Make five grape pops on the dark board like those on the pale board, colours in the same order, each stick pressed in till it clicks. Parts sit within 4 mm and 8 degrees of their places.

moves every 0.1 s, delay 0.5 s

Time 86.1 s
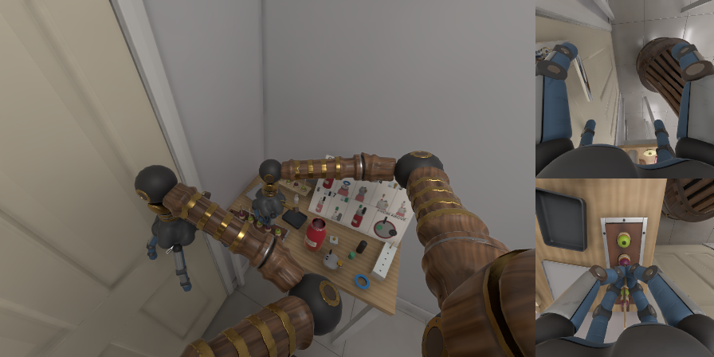C544 R498683382497600500403497475000t500492679i509501678m500509679r491500679e598590353 L437648332500600500599500517195t500610679i610500679m500390679r390500679e520618284

R499496499t500488500i512500500m500512499r488500500
R499491498t500487501i513500501m500513500r487500501
R500484498t500492501i509499501m500509501r490500501
R501475499r495500501e502484502
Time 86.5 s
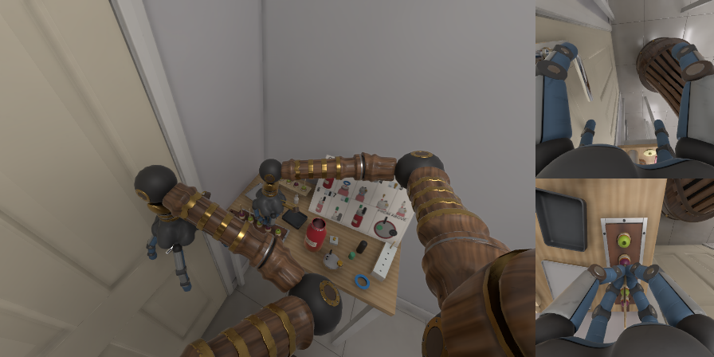C544 R498683381497600500403497475003t500489679i511501678m500512679r489500679e598590353 L437648331500600500599500517195t500610679i610500679m500390679r390500679e520618284

R505469498
R519467495
R534467493500500499500
R543471492
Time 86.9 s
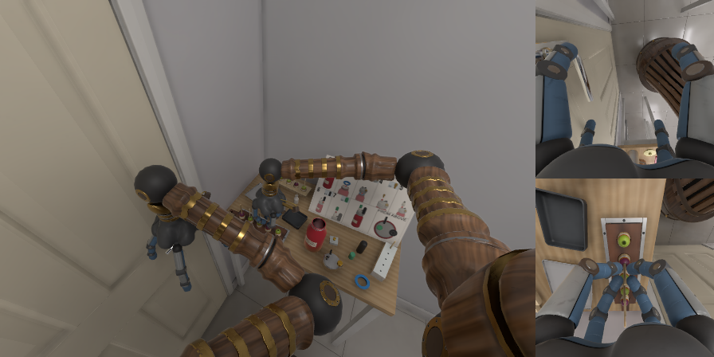C544 R498680381497600500403497475026t500477679i522501678m500522678r478500678e598588353 L437648331500600500599500517195t500610679i610500679m500390679r390500679e520618284

R546475491e538482478
R547479491e538483475
R547481491e540485471
R548485490
